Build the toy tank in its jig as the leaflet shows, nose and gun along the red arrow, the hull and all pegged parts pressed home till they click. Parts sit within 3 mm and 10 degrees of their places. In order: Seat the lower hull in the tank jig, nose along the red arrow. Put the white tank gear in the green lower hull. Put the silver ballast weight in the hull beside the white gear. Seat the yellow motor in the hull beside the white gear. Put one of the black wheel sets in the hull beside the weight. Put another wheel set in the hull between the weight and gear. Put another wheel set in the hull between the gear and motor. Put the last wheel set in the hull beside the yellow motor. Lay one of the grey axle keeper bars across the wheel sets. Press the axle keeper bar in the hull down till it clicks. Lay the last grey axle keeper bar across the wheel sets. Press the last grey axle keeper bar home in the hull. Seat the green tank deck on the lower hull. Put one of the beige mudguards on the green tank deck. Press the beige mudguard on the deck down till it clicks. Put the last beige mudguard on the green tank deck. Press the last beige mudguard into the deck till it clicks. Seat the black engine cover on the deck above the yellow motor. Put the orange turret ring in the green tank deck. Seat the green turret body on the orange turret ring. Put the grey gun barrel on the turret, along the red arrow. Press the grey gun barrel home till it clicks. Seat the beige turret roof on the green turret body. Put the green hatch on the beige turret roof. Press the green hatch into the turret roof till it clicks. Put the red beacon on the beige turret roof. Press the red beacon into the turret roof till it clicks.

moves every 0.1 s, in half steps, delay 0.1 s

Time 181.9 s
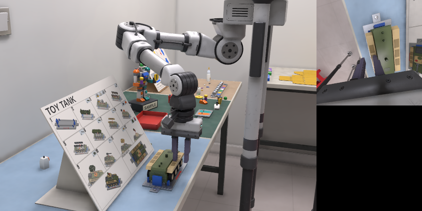C516 R517617501499600500405499531023e473533576

hold
R500526500
R500512498
R502506498
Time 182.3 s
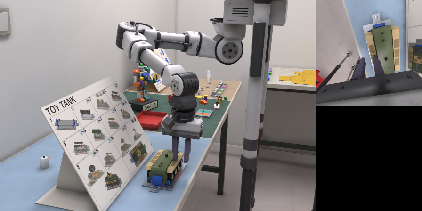C516 R517617501498600501405498530023e474533576

R502506498
hold
hold
R502490498
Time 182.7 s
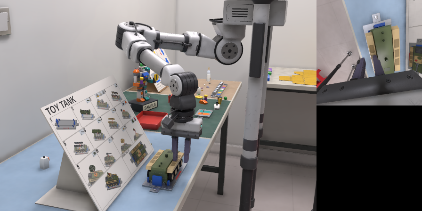C516 R517617501499600501405499531023e474533576

R500470500
R495442511
R492426529500498500525
R480434559
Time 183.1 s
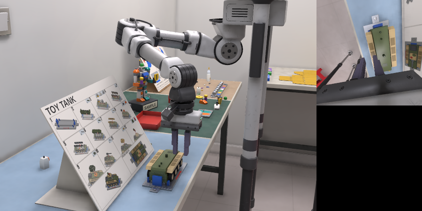C516 R517609502500600500405500531023e474530578

R468454589500496500500
R458472615500496500500
R454480630500494500500
R453484636
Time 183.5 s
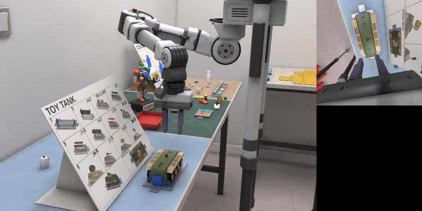C516 R510600521500600499404500528043e474523598

R453484636502496500500
R453482636502494500500
R453482636502494500500e586504659
R453482636502494500500e601510651
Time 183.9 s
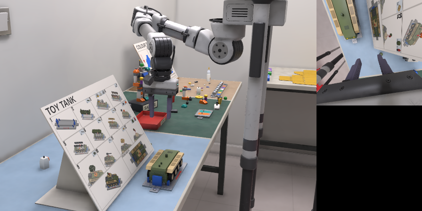C516 R501597548500600499403500524048e484521632

R453482636502496500500
R453482636502496500500
R453484638502496500500
R457486638500494500500
